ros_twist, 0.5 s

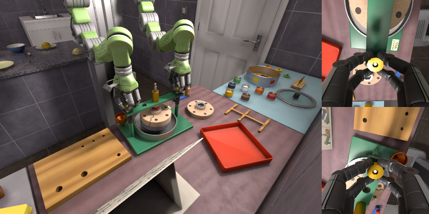R 559 -240 190, 0 0 -100, -97 -23 0, 8, tips 19 -12 145, 18 12 145, -18 10 145, -18 -10 145. L 588 21 191, 0 0 -100, -100 5 0, 6, tips 19 11 146, 18 -11 145, -18 -11 146, -18 11 145. Base. Camera 1055 -492 590, -61 53 -59, 65 76 1

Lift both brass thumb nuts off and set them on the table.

right_twist: {linear: {x: 0.000, y: -0.001, z: 0.009}, angular: {x: 0.00, y: 0.00, z: 0.65}}
right_gripper: {position: 0.000}
right_thumb: {thumb_x: 0.000, thumb_y: 0.000, thumb_z: 0.000}
right_index: {index_x: 0.000, index_y: 0.003, index_z: 0.001}
right_middle: {middle_x: 0.000, middle_y: 0.000, middle_z: 0.000}
right_ring: {ring_x: 0.000, ring_y: 0.000, ring_z: 0.000}
left_twist: {linear: {x: 0.001, y: -0.002, z: 0.009}, angular: {x: 0.01, y: -0.01, z: 0.64}}
left_gripper: {position: 0.000}
left_thumb: {thumb_x: -0.001, thumb_y: 0.005, thumb_z: 0.001}
left_index: {index_x: 0.000, index_y: -0.007, index_z: 0.003}
left_middle: {middle_x: 0.000, middle_y: -0.005, middle_z: 0.003}
left_ring: {ring_x: 0.000, ring_y: 0.007, ring_z: 0.003}
cmd_vel: {linear: {x: 0.000, y: 0.000}, angular: {z: 0.000}}
